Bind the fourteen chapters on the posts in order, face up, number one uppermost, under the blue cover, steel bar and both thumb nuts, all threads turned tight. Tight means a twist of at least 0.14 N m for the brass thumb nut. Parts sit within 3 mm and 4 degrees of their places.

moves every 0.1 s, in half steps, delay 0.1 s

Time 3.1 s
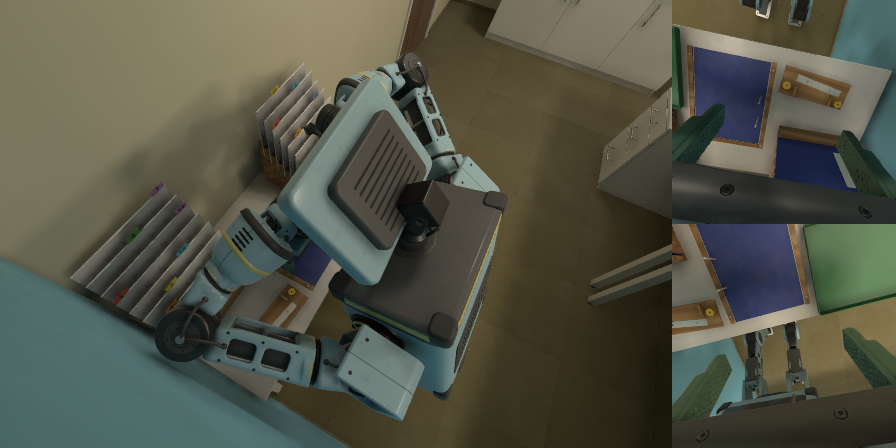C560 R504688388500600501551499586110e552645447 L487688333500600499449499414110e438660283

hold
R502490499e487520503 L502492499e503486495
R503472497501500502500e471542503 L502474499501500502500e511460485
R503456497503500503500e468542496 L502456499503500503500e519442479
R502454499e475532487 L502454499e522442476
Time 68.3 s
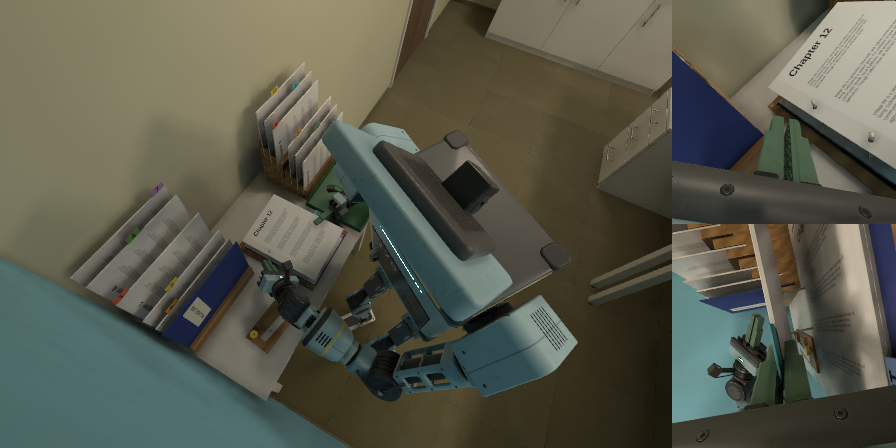C560 R492760393426516435508599515004e599713412 L455753353452545575580557518003e544735268

R500504500506500498500
hold
hold
hold
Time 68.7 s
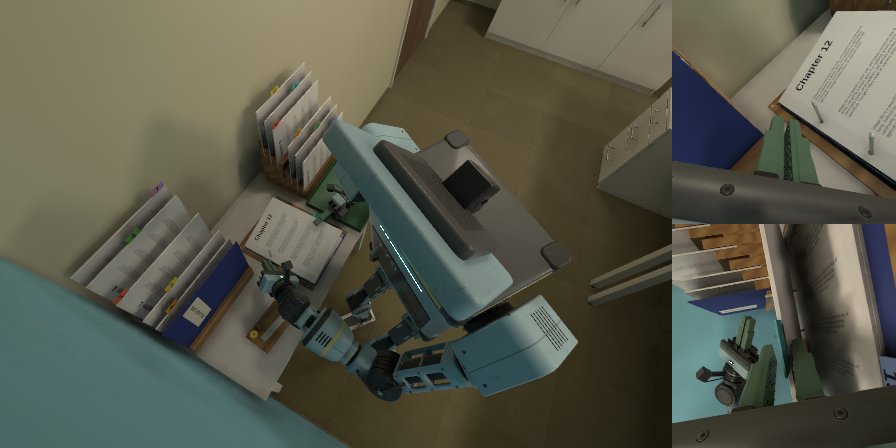C560 R492761393426520436510598518017e599712414 L455753353452545575580557518003e544734268

hold
R500504500506498498500 L508500485
R501508502512498495500 L517500464500498500500
R504512507516500491500 L527502440501490502500
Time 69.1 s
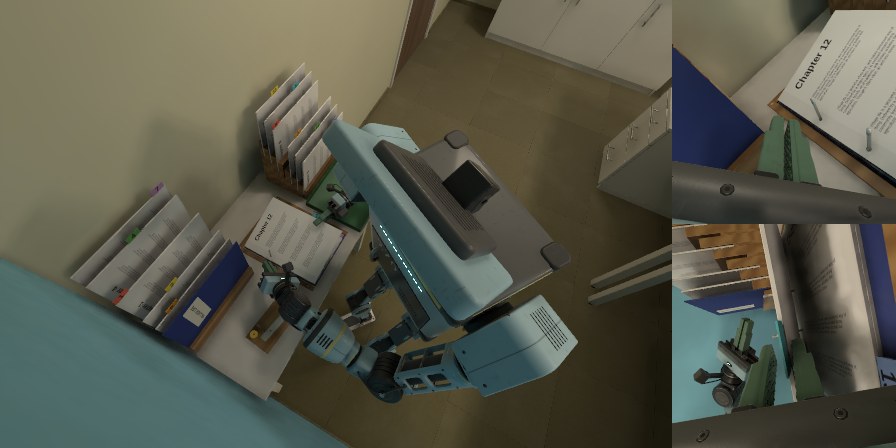C560 R492762393427524436512597523017e599711415 L456753349451545575580557518003e546736265

R506516510519502489500 L537504421503484503500
R509520516524500488500 L546506403503478503500
R512524524527500485500 L549504392503474503500e597528444
R517526533533500483500 L550506389504472502500
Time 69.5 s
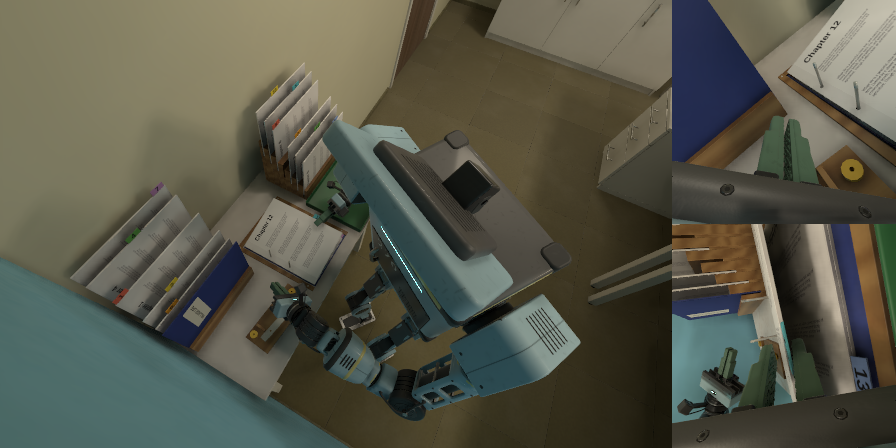C560 R494766396430542442521590539017e600705421 L466754329439542567575558532003e565742254

R523528539534500481500e500460540 L550504386504470502500
R521522537527500485500e506476513 L553502386501470502500
R517514533519500489500e511492491 L553502386501470502500
R516498531510500494500e516494479 L553504386500470500500
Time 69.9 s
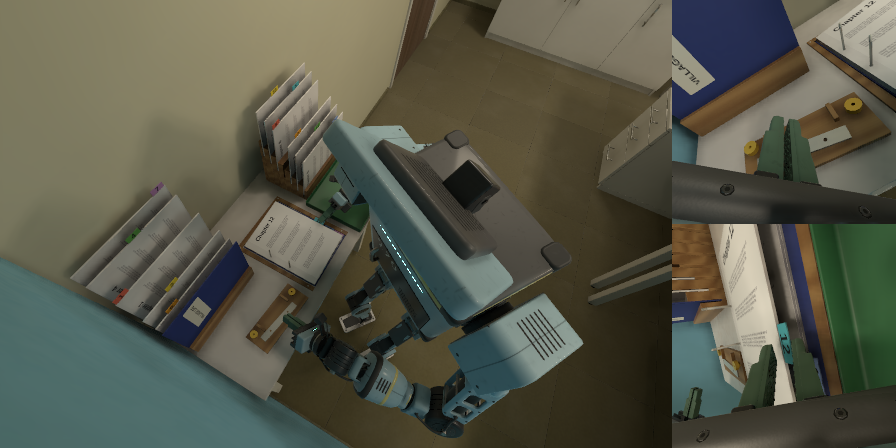C560 R498771404436560453531577556017e601700425 L477754303425541552565558549003e588744245

R515478527e518494472 L554500385500468500500
R508468512500494500500e512500477 L556500387500468497500
R493462492496488501500e501512486 L556496387500468497500
R470460471492480499500e479528513 L557498385499468498500
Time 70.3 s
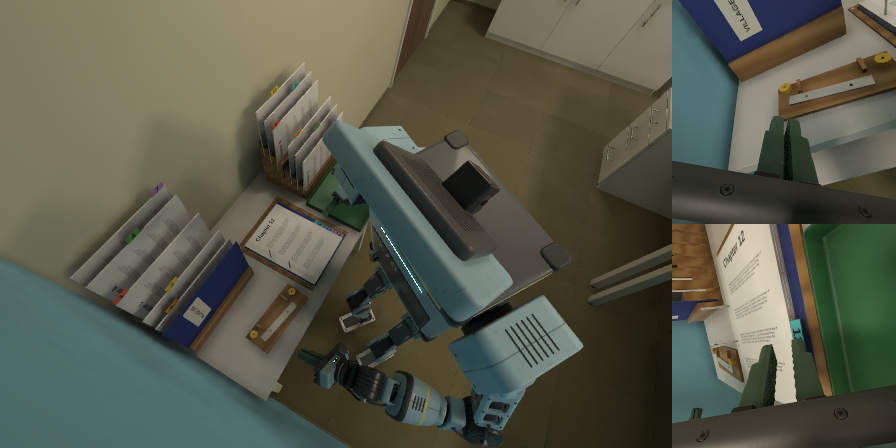C560 R500765407438561450528577558017e603700420 L489753278415542533553557563003e609740241

R451458449489472499500 L557500388497470497500
R440462430487464500500 L551496396497474497500
R439468413486458499500 L545498408500480497500
R449476404489454496500 L534500432500486497500
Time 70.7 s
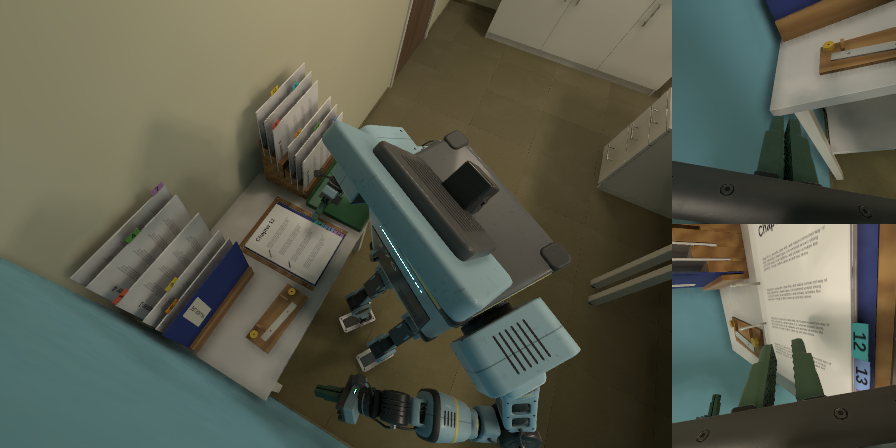C560 R488757392454555430514582556017e588709434 L501753256412544516542557571003e625732238

R465484401493454492500 L522500455499492498500
R478488400498454491500e374536558 L510500478
R488488403499454490500e369532547
R499484406504454489500e366528534
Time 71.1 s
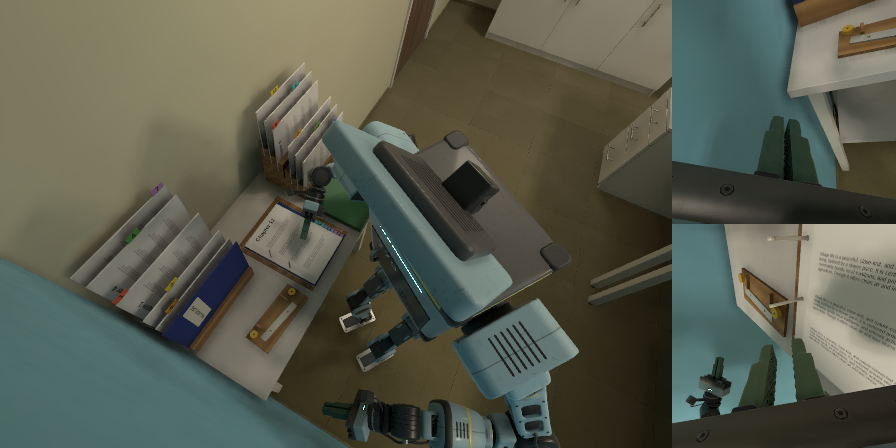C560 R482753370485555418499583556017e560718447 L504752250411545513539557572003e629729236

R508478411507456489500e364522519 L500502500
R515470419508460491500
R516466433508466493500
R515466456506476495500
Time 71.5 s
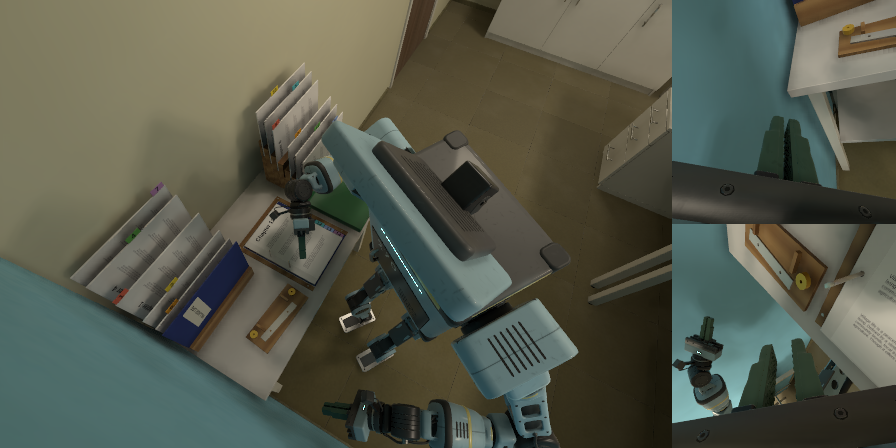C560 R485748353514560421487580559017e532721450 L504753250412545513539557572003e629729237

R511470472503486497500
R507482486502494499500
hold
hold
